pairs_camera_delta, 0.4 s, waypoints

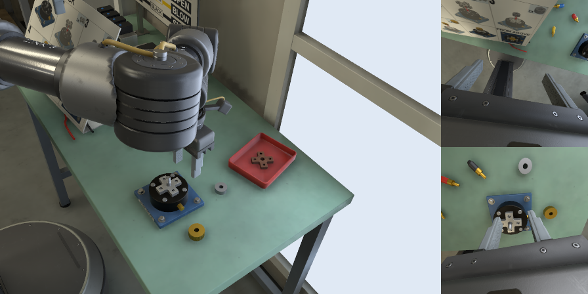R -74 38 870, -7 71 70, 71 53 -47, 48. L -379 -329 875, -7 71 70, 63 57 -53, 110. Camera 749, 7 -72 -70

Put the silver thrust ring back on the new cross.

R: position x=+73 y=+12 z=+44 rotation rx=+1.1 ry=-13.1 rz=-13.1 grip=+1 | L: position x=+1 y=+0 z=+0
